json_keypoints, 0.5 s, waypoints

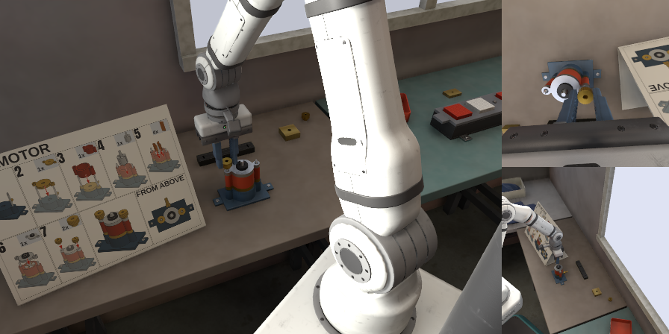R 457 -102 123, 0 0 -100, 45 89 0, 24. Camera -44 389 698, 50 -57 -65, -77 -64 -3
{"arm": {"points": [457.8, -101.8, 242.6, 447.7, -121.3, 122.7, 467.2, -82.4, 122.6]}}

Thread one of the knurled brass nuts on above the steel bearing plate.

{"arm": {"points": [456.7, -101.5, 234.8, 452.4, -110.9, 114.8, 461.5, -92.8, 114.8]}}
